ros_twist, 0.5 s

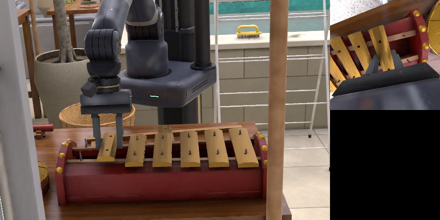R 654 236 108, 15 8 -99, 46 -89 0, 38. Base. Camera 1581 895 585, -83 -45 -34, -47 88 -5

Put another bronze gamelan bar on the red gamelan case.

twist: {linear: {x: 0.000, y: 0.000, z: -0.024}, angular: {x: 0.00, y: 0.00, z: 0.00}}
gripper: {position: 0.018}
cmd_vel: {linear: {x: 0.000, y: 0.000}, angular: {z: 0.000}}
